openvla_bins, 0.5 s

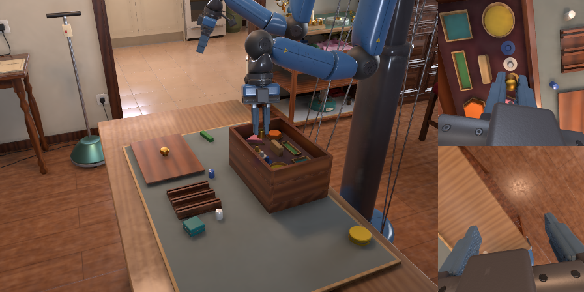R -68 -401 1542, -31 81 50, 9 -50 86, 94. L 114 -45 1043, 4 97 22, -100 6 -5, 18. Base. Camera 1436, -2 -87 -50

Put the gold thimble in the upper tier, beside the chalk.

128 128 128 128 128 128 255 122 127 136 128 120 124 35 128 128 128
